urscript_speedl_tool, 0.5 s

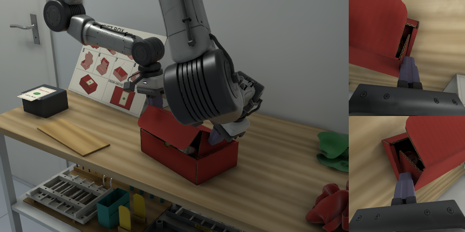R 108 501 955, -29 89 36, -56 -46 69, 0. L -55 499 1141, 12 99 -12, -67 17 72, 0. Base. Camera 1472, 0 42 91, 100 0 0

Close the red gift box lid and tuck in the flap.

speedl(in_tool([-0.001, -0.009, -0.004, 0.00, 0.00, 0.00]), a=5) # right
rq_move(255) # right
speedl(in_tool([-0.002, 0.012, 0.000, 0.00, 0.00, 0.00]), a=5) # left
rq_move(255) # left
set_base([0.000, 0.000, 0.000])
